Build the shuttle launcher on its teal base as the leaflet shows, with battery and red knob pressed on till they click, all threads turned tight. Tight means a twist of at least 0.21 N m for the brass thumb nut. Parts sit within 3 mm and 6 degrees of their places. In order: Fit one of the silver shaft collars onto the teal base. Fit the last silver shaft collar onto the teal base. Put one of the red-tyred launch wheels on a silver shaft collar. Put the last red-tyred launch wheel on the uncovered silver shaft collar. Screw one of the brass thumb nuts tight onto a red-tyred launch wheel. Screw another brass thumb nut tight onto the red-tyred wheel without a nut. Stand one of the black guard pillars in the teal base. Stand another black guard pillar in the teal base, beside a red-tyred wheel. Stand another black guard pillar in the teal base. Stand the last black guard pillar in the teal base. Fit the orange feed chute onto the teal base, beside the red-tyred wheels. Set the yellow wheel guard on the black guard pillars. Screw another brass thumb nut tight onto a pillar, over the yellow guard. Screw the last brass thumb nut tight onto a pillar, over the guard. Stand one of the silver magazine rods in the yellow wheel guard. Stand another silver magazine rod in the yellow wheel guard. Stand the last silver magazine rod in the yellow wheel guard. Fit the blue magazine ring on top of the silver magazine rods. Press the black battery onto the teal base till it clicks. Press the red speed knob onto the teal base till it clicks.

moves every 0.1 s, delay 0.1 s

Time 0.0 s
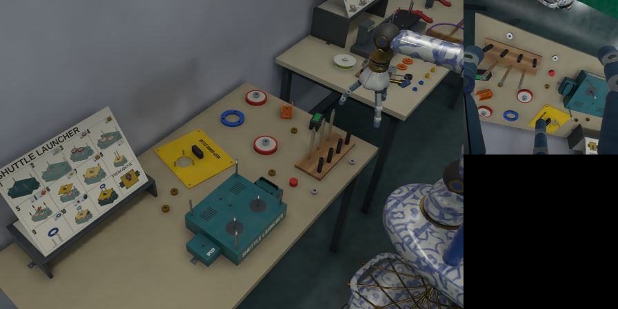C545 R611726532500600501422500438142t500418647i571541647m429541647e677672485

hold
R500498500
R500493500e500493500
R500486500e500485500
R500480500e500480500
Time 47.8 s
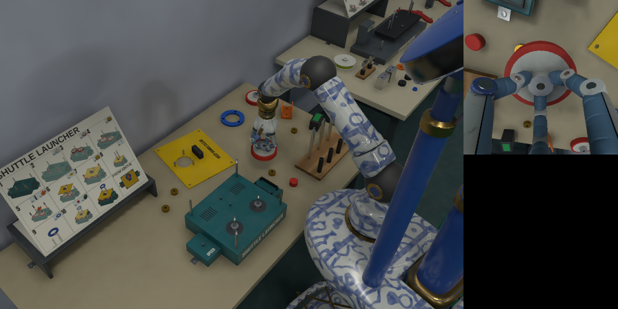C545 R532789553499600501440499580025t500479646i517510647m482510646e560673500

R496489468
R496491472
R495491465499499499500
R494489456
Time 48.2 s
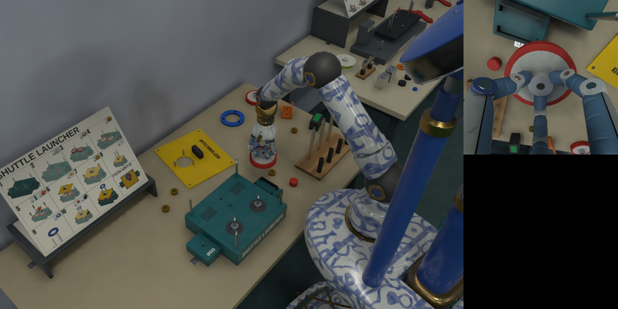C545 R530784538500600500439500579025t500479646i517510647m482510646e560664491

R493486447499499500500
R492486443499498500500
R493487444
R493488448499499499500m520491489
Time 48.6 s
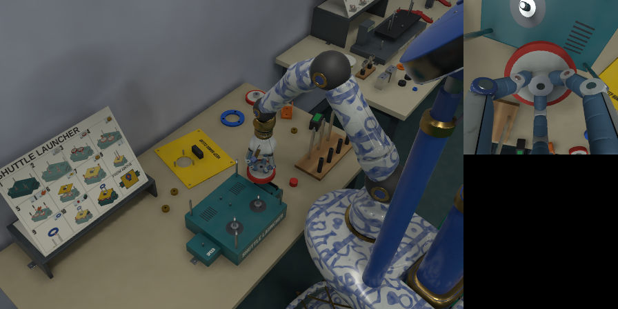C545 R527779515500600500437500578025t500479646i517510647m482510646e561655477

R494492456499499499500
R495498466
R497505479
R499508491
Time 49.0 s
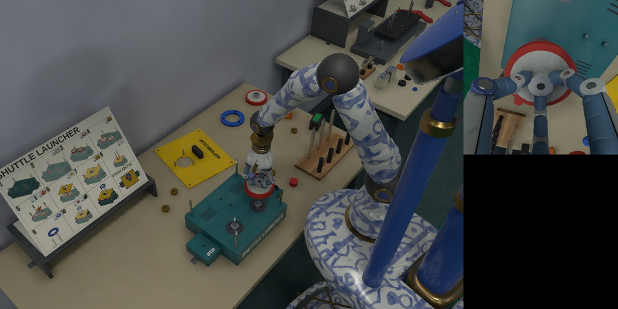C545 R524777497500600500436500577025t500479646i517510647m483510646e563650466

R500506497
hold
hold
hold
R500500500500500501500
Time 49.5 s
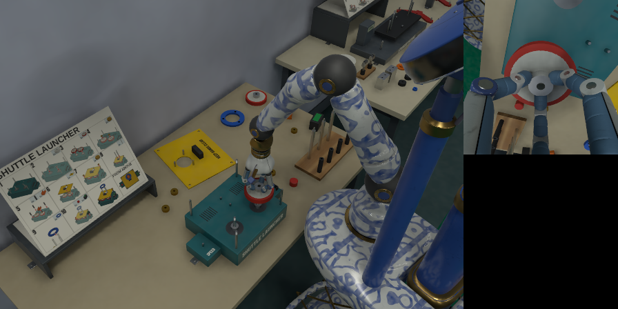C545 R524779495501600499436501577025t500479646i517510647m483510646e562651466

R500502500499499502500
R500503500
R500504500499500501500
R500505500i480486488
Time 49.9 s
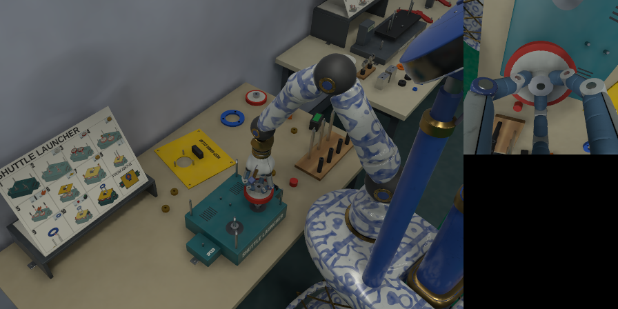C545 R524780495499600498436501576025t500479646i517510647m483510646e562651467

R501505500500500501500
R501504500
R500504500
R500505500
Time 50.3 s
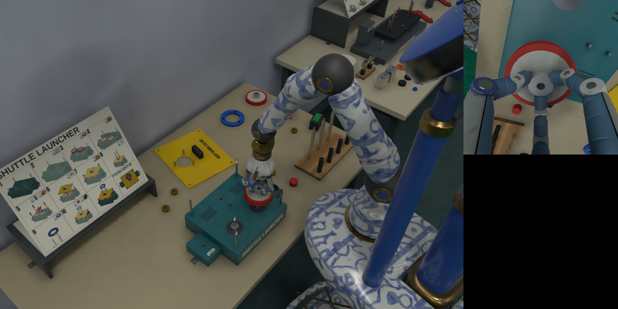C545 R524782495498600498436500577025t500479646i518509647m483510646e561652468

R500505500
R501505500
R500504500
R500504500
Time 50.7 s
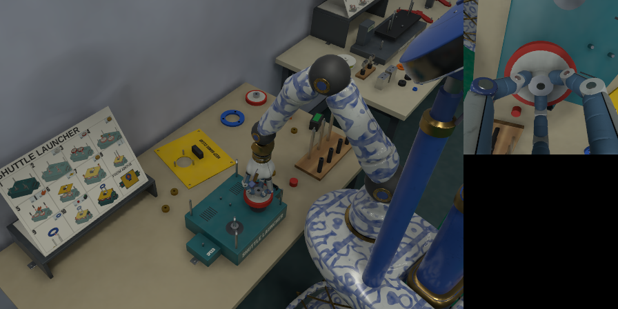C545 R524785495498600498436500577025t500479646i518509647m483510646e559653469

R500504500
R500505500
R500505501
R500505501
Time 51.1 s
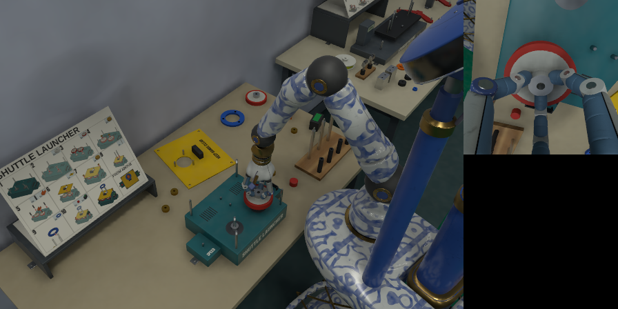C545 R524788495498600498436500576025t500479646i518509647m483510646e558655471

R500505500
R500504500
R500504500
R500505500
